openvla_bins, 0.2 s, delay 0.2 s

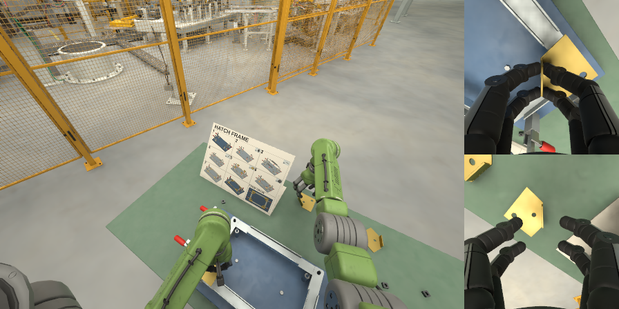R 329 165 846, 0 71 70, -99 11 -11, 46, tips 19 -31 147, 18 31 147, -18 31 147, -18 -31 146. L -50 356 624, -3 72 70, -98 12 -15, 0, tips 18 6 146, 18 -6 146, -18 -6 145, -18 6 146. Base. Camera 1669, 0 -71 -70

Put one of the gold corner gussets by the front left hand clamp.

128 128 128 128 128 128 93 128 128 128 128 128 128 128 128 128 128 128 128 128 132 132 128 128 128 0 128 128 128 128 128 128 128 128 128 128 128 128 128 128 128
